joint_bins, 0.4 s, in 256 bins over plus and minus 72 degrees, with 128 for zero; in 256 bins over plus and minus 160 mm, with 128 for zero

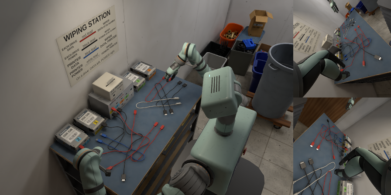R joints 33 52 15 117 134 -134 20, 418 -310 233, 16 -8 -98, 42 91 0, 8, tips 13 25 105, 13 54 105, 5 36 62. L joints 31 60 10 117 130 -120 13, 417 310 232, 15 7 -99, -42 91 0, 7, tips 13 -25 105, 13 -54 105, 5 -37 62. Torso joints 289. Base. Camera -32 618 1132, 38 -58 -71, -84 -55 0

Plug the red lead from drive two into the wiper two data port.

128 128 128 128 128 128 128 25 128 128 128 128 128 128 128 128 128 128 128 129 128 128 128 128 23 128 128 128 128 128 128 128 128 128 128 129 33 128
